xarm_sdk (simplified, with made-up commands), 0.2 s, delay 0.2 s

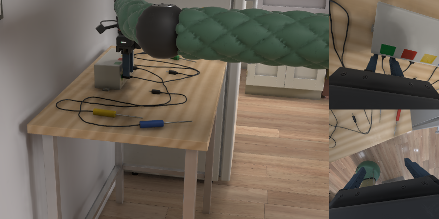R 581 -504 286, 0 0 -100, 0 -100 0, 110. L 870 -190 57, 1 0 -100, 13 -99 0, 32. Camera 306 1262 562, 27 -89 -38, -95 -30 2
right.set_servo_cartesian([580.6, -504.1, 285.9, -179.9, 0.1, 0.0])
right.set_gripper_position(850)
left.set_servo_cartesian([869.8, -190.2, 56.9, 180.0, -0.4, 7.2])
left.set_gripper_position(248)

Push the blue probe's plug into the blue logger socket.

right.set_servo_cartesian([580.1, -503.8, 286.3, -180.0, 0.1, 0.0])
left.set_servo_cartesian([804.8, -176.6, 72.4, 180.1, -0.5, 3.6])
